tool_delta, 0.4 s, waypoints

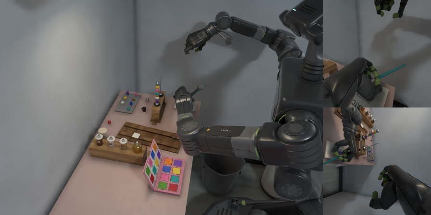R 170 603 1270, -27 87 42, -85 0 -53, 23, tips 16 21 106, 17 73 107, 6 44 74, -10 40 66, -22 39 60. L 172 793 1146, 49 69 53, 51 26 -82, 0, tips 18 -36 106, 19 -54 107, 7 -45 62, -10 -43 56, -22 -42 51. Base. Camera 824, 2 60 80, 100 -3 0

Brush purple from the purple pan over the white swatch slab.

R500500499500500500501t500500500i500501500m500500500r500500500l501499500 L516527505501500500500t500494497i501507495m500500500r500500500l501501501 B500500500
